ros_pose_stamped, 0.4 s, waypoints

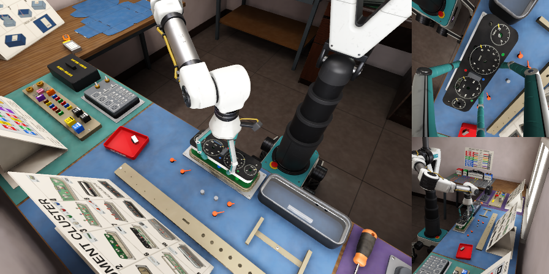R 464 -148 64, 0 0 -100, 100 1 0, 92, tips 0 -57 200, 43 26 199, -43 26 199. Base. Camera 811 62 684, -49 -38 -79, -62 78 0
pose: {position: {x: 0.4640, y: -0.1481, z: 0.0637}, orientation: {x: 0.704, y: 0.710, z: 0.001, w: 0.003}}
gripper: {position: 0.0924}
thumb: {thumb_x: 0.0000, thumb_y: -0.0570, thumb_z: 0.1997}
index: {index_x: 0.0434, index_y: 0.0256, index_z: 0.1993}
middle: {middle_x: -0.0430, middle_y: 0.0262, middle_z: 0.1993}
base: {forward: 0.0000, left: 0.0000, turn_left: 0.000}

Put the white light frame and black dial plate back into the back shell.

pose: {position: {x: 0.4626, y: -0.1481, z: 0.0353}, orientation: {x: 0.704, y: 0.710, z: 0.000, w: 0.002}}
gripper: {position: 0.0771}
thumb: {thumb_x: 0.0000, thumb_y: -0.0470, thumb_z: 0.1996}
index: {index_x: 0.0408, index_y: 0.0182, index_z: 0.1991}
middle: {middle_x: -0.0410, middle_y: 0.0193, middle_z: 0.1992}
base: {forward: 0.0000, left: 0.0001, turn_left: 0.000}
